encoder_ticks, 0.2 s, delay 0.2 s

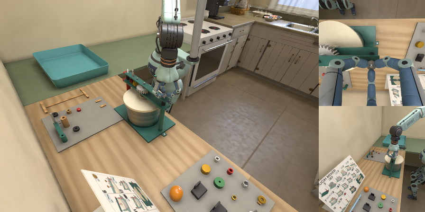R joints -47 40 74 -4 64 -12, 406 431 243, -2 -2 -100, 49 87 -3, 18, tips 0 -18 132, 15 7 132, -15 7 132. Torso joints 306. Base. Camera 828 817 661, -55 -53 -64, -74 67 7
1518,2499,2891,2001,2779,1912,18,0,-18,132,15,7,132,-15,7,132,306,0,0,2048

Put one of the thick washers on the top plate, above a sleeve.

1520,2509,2896,2000,2765,1912,3,0,-12,129,9,4,129,-10,3,128,306,0,0,2048
